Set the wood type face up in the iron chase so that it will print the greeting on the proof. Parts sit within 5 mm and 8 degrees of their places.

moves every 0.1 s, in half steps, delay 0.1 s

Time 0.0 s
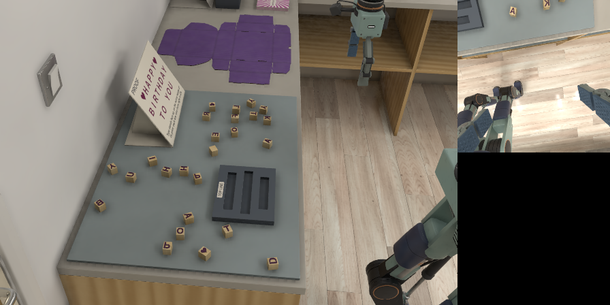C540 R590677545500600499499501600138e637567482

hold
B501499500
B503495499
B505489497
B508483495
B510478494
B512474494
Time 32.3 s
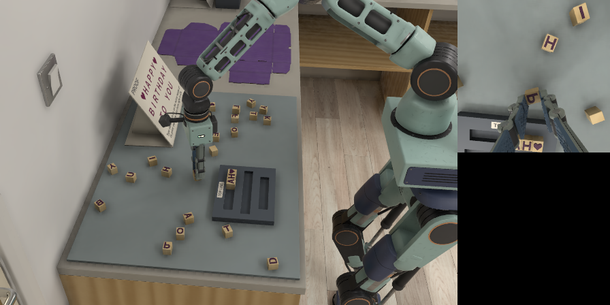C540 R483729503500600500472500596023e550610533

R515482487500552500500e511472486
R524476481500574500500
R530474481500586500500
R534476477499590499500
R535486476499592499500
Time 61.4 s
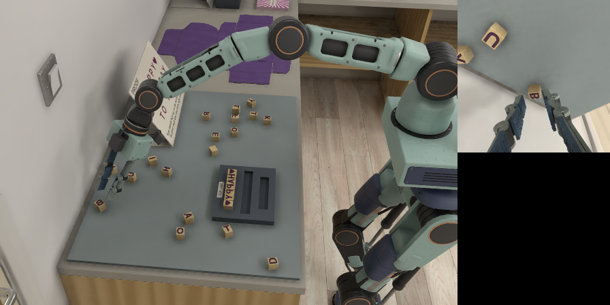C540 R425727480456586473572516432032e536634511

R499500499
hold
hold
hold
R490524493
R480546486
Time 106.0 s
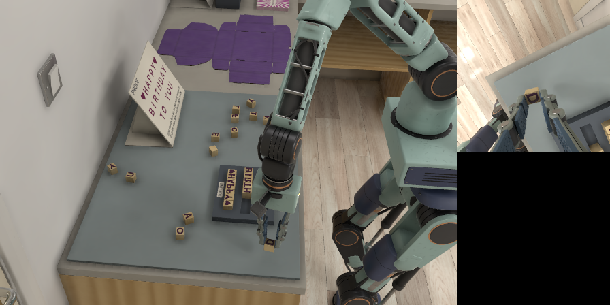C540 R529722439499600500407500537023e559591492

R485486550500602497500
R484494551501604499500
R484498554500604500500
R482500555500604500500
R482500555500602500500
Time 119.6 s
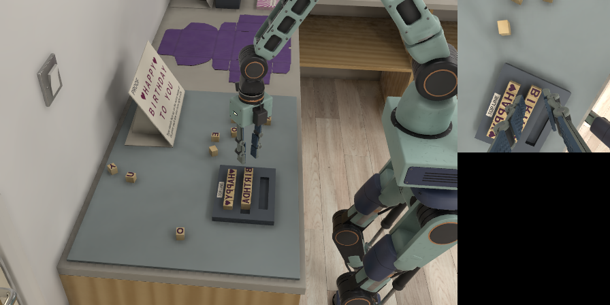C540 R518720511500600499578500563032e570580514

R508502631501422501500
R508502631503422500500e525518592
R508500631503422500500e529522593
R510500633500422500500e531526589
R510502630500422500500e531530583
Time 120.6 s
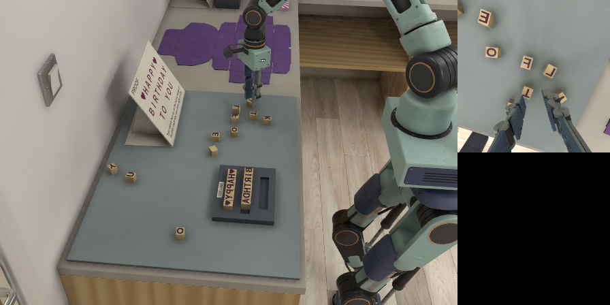C540 R522723583500600499444501583032e585596563

R503520545503468500500
R500508520501484501500
hold
R500500500
hold
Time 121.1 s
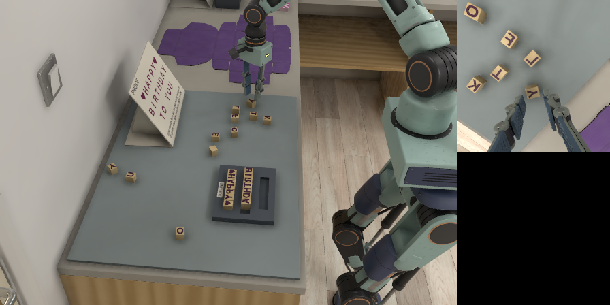C540 R523728595500600499423500564032e587604571

hold
hold
R499516499
R499530499
R500530500
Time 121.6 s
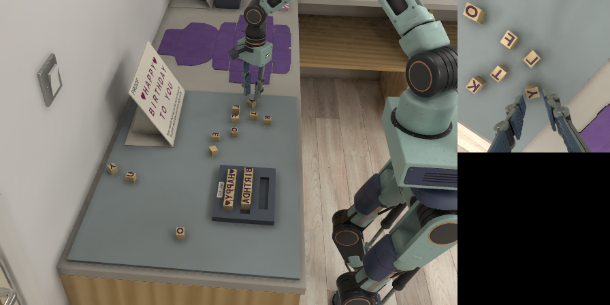C540 R522729595500600500423500564032e587605571

R500518500
hold
R500502500
R500500500500500500482
hold
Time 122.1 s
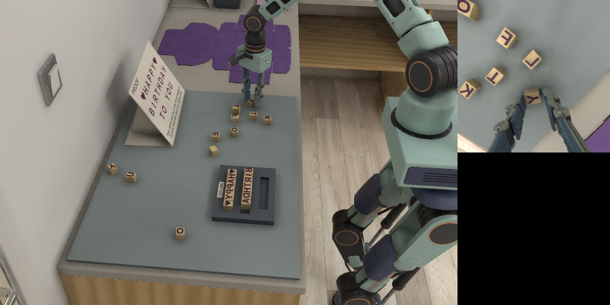C540 R522734595500600500423500564032e585607572

hold
hold
hold
hold
R500474500
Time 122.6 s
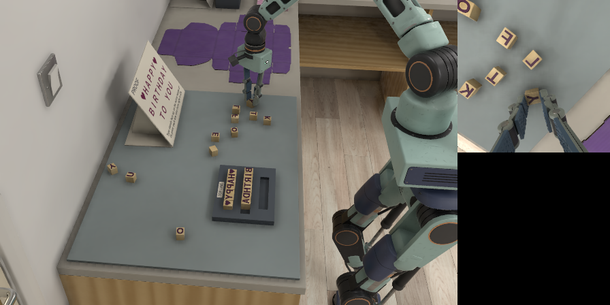C540 R522734595500600500423500564023e585607572

R500452497500502500500
R500454486500510500500
R497466472500520500500
R495462445499538499500
R493452415499556499500
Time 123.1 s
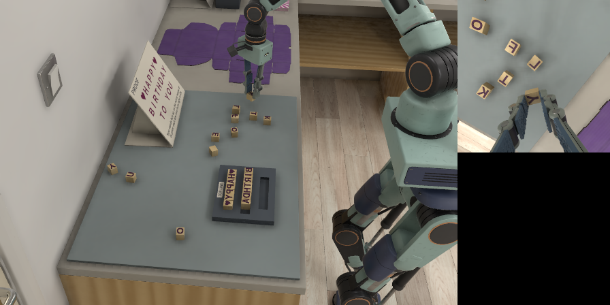C540 R522724590499600500432500573023e587600568

R492464394499566499500
R492486383499568499500
R490500378499570499500e471466432
R492500380499568499500
R492500380499568499500
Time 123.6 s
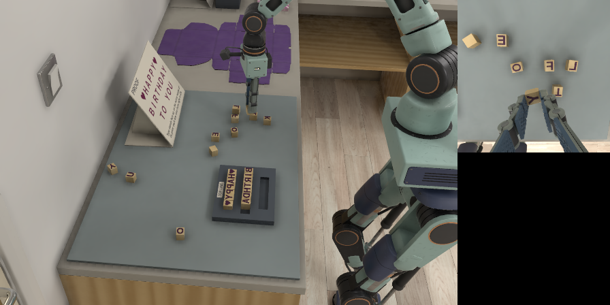C540 R520718560500600500488500599023e581586549

R490500376499570501500
R492500377499570501500
R492498377499570499500
R490498378499570499500
R490500378500570500500
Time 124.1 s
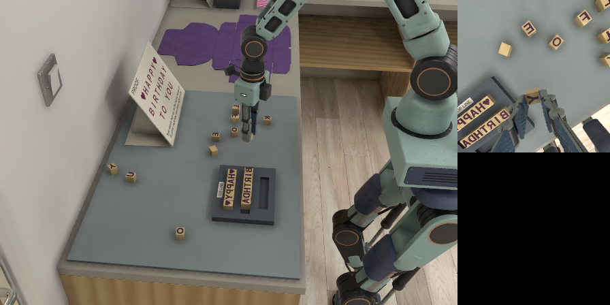C540 R518718526500600500552500585023e574580527

R492500377499570501500
R493500378497568500500e488500429
R492504377499570499500e487506428
R492510380500568500500
R492524386499566501500
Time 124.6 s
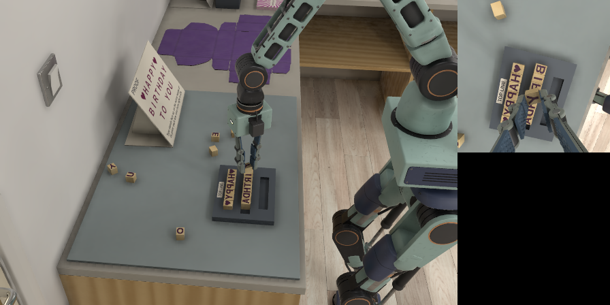C540 R516719492501600500594499535023e570580505

R492534397499562501500
R495530425499548501500
R498518453499530501500
R500512480
R499510496
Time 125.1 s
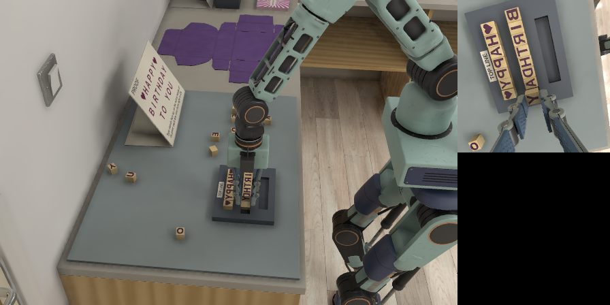C540 R515725471500600500600500492023e566585487

R500506500500500500500
R500502500
hold
hold
R501510501
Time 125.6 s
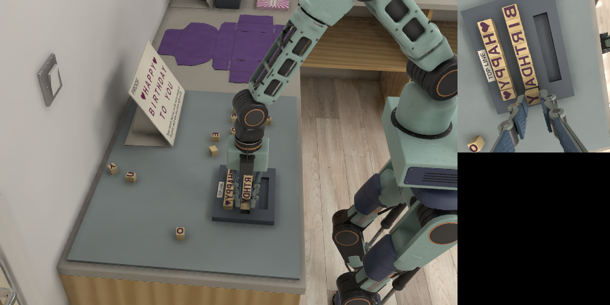C540 R515726471500600500600500492023e565586486

R501520501
R500520500
R500516500
R500516500
R500516500
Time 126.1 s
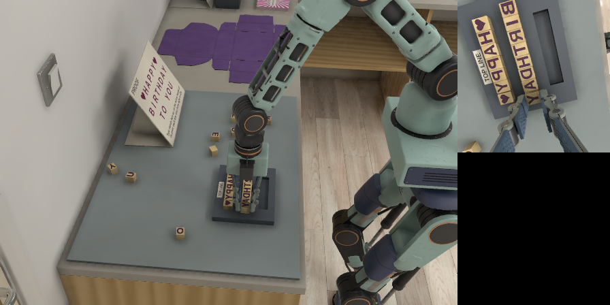C540 R515731471500600500600500492023e563588485

hold
hold
R500502500500500500510
R500502500500500500509
hold
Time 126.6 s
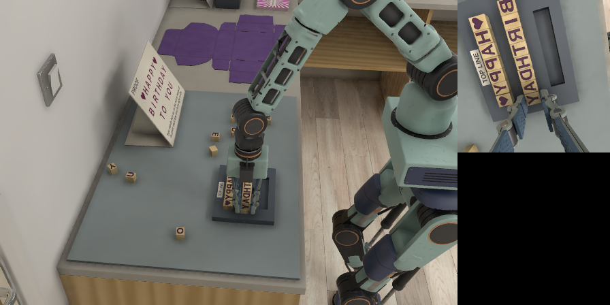C540 R515733471500600500600500492030e562590485

hold
hold
hold
R500478500
R500460503
R502460513500488500500
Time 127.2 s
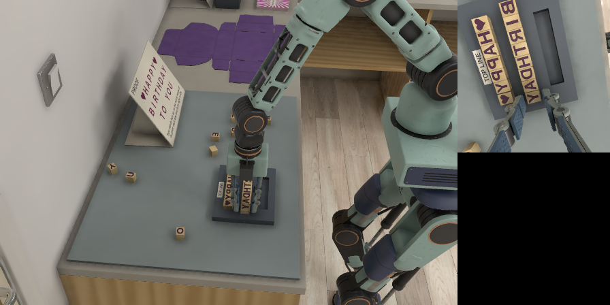C540 R515729471500600500600500492032e563589485

R502472527500472500500
R503470557500446500500
R507466588500422500500
R508476609500410500500
R511494614501406499500e508492598
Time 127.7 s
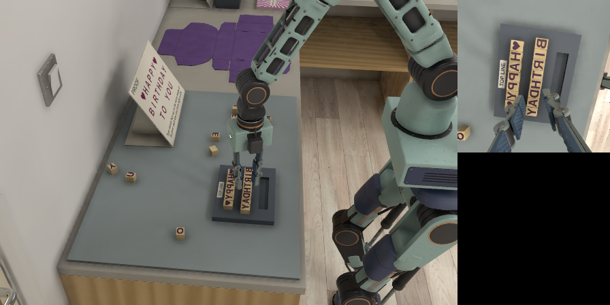C540 R516720487499600500592501539032e568582497

R510502616501404499500
R510500616501404499500
R510500619501402499500
R513500619500404500500
R511502620500404500500
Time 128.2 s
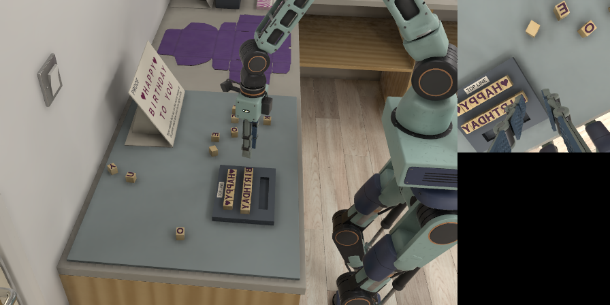C540 R519720519500600500525500597032e572581523

R510500619500404500500
R510500616501404499500
R510502616503404500500
R511510617501404501500
R511520614500404500500e538544590
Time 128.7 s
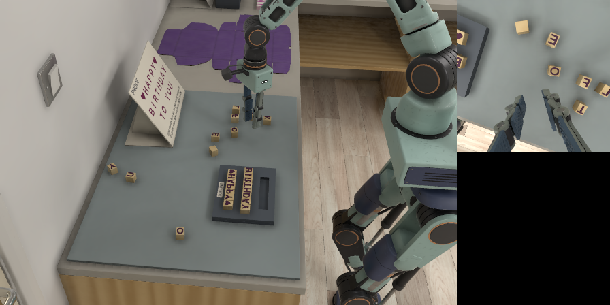C540 R521720551500600500438500579032e580586547

R510530610501406501500e533554586
R510536599501414501500e528556572
R508530572503436500500e519544552
R503518542503462500500e512526528
R500506520501482501500e504510510
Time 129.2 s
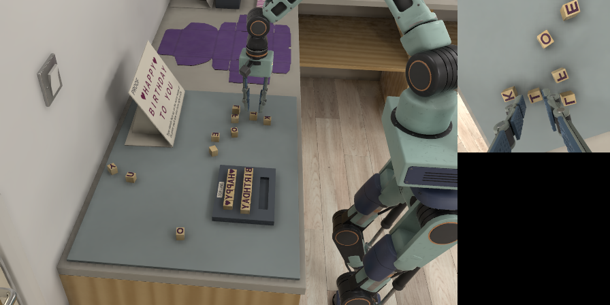C540 R523728576500600499401500516032e589600569

R500502506501494501500
hold
R500500497
hold
hold
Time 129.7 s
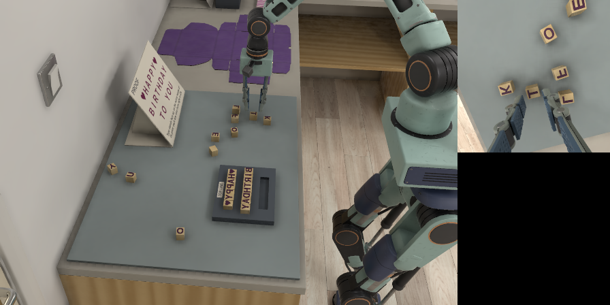C540 R523728578500600500401500511032e589601570

R500514500
R500528500500502500500
R500528500
R501518499
R501510499
